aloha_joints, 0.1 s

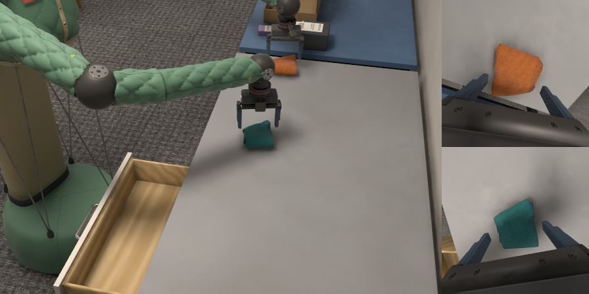R joints 76 4 -91 67 77 -82 -62, 860 183 840, 0 0 -100, 82 58 0, 109. L joints 51 71 -63 92 77 -80 -41, 727 623 838, -1 0 -100, -87 -49 0, 110. Torso joints 714. Base. Camera 1544 -1104 1919, -42 65 -63, 84 54 -1
[0.896, 1.240, -1.102, 1.605, 1.349, -1.404, -0.721, 1.00, 1.322, 0.078, -1.587, 1.165, 1.351, -1.430, -1.083, 0.99, 0.714, 0.000, 0.000, 0.000]

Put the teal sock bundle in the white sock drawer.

[0.864, 1.224, -1.111, 1.582, 1.331, -1.361, -0.725, 1.00, 1.290, 0.064, -1.601, 1.131, 1.326, -1.402, -1.083, 0.99, 0.715, 0.000, 0.000, 0.000]
